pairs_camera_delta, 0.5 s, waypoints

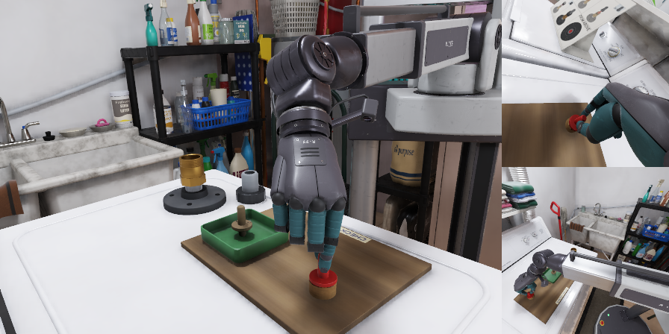R 82 100 427, 4 95 29, -5 30 -95, 0, tips 15 39 122, 16 63 122, 6 35 83, -8 30 73, -18 31 65. Camera 287, -4 -95 -30

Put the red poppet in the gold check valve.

position x=-1 y=-12 z=-3 thumb thumb_x=+0 thumb_y=+5 thumb_z=-1 index index_x=+0 index_y=-4 index_z=-1 middle middle_x=+0 middle_y=-1 middle_z=-4 ring ring_x=+0 ring_y=-1 ring_z=-2 little little_x=+1 little_y=+0 little_z=-1
